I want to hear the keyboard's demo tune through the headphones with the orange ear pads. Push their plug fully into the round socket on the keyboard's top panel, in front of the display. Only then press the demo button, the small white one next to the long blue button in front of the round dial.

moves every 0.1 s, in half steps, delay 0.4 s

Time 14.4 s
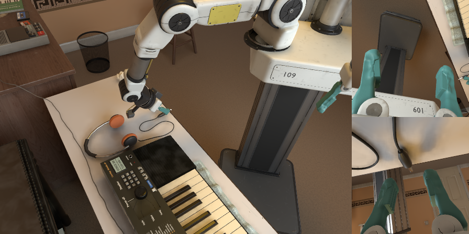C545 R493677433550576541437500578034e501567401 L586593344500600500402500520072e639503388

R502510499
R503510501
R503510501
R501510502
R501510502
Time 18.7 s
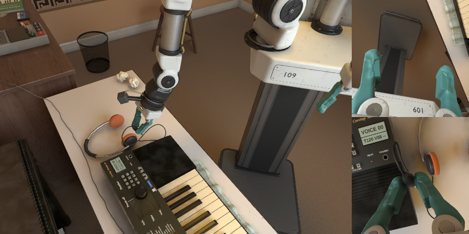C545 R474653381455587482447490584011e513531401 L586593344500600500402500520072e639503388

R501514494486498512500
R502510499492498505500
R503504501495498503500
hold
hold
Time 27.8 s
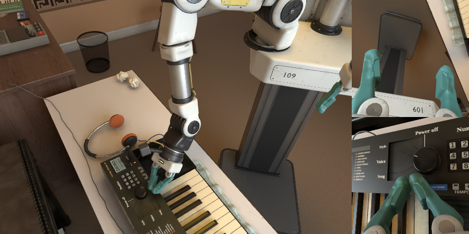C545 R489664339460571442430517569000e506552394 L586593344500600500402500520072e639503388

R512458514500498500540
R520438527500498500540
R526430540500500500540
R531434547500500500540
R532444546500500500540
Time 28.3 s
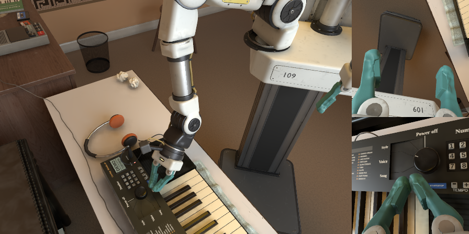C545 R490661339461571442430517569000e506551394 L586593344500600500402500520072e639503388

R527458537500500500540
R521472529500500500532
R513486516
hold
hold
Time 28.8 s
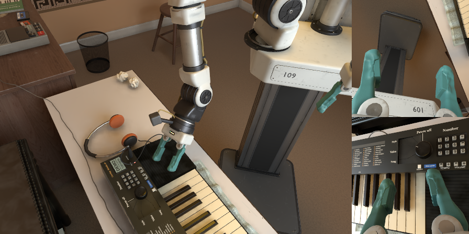C545 R497645350461571442429517569055e511533401 L586593344500600500402500520072e639503388

hold
hold
hold
hold
hold
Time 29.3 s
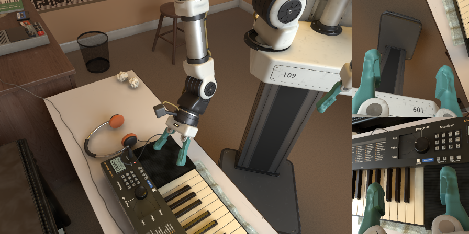C545 R499644352461572442429517569072e512531403 L586593344500600500402500520072e639503388

hold
hold
hold
hold
hold
hold
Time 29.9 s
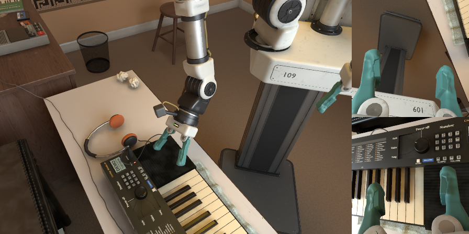C545 R499644352461571442429517569072e512531403 L586593344500600500402500520072e639503388

hold
hold
hold
hold
hold
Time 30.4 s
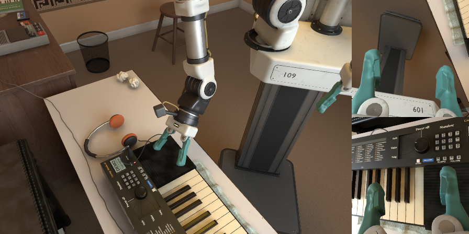C545 R499644352461571442429517569072e512531403 L586593344500600500402500520072e639503388

done
